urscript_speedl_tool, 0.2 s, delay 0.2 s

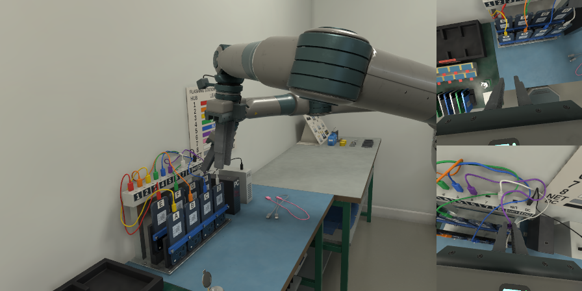R -65 333 1159, -47 85 24, 46 0 89, 12. L 0 219 811, -12 99 7, 49 0 87, 27. Base. Camera 566, -1 21 98, 100 5 0

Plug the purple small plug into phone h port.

speedl(in_tool([-0.007, -0.001, 0.015, 0.00, 0.00, 0.00]), a=5) # right
rq_move(255) # right
speedl(in_tool([-0.002, 0.001, -0.002, 0.00, 0.00, 0.00]), a=5) # left
rq_move(201) # left
set_base([0.000, 0.000, 0.00])
